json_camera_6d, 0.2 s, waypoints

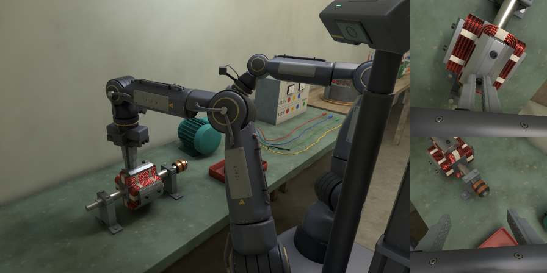R 33 -50 969, -62 76 21, -18 -40 90, 80. L -220 81 868, -1 92 40, 92 17 -36, 9. Base. Camera 599, 1 -91 -41
{"right": {"position": [0.033, -0.050, 0.969], "rotation": [-0.767, -0.514, -0.384, -0.181, -0.401, 0.898], "gripper": 0.080}, "left": {"position": [-0.220, 0.081, 0.868], "rotation": [0.402, -0.362, 0.841, 0.916, 0.170, -0.364], "gripper": 0.009}, "base": [0.000, 0.000, 0.000]}

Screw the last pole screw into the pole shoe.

{"right": {"position": [0.033, -0.050, 0.970], "rotation": [-0.767, -0.514, -0.384, -0.181, -0.401, 0.898], "gripper": 0.080}, "left": {"position": [-0.220, 0.080, 0.868], "rotation": [0.979, -0.074, 0.187, 0.201, 0.400, -0.894], "gripper": 0.000}, "base": [0.000, 0.000, 0.000]}
